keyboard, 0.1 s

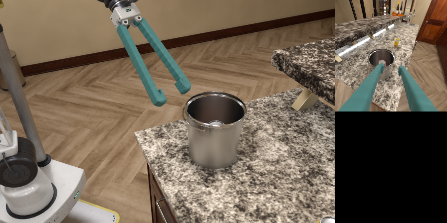R -2 505 822, 49 68 -55, -74 1 -67, 77. Camera 726, -2 58 82, 100 3 0

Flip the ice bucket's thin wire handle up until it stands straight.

> a10 f12 k1 e3 l1
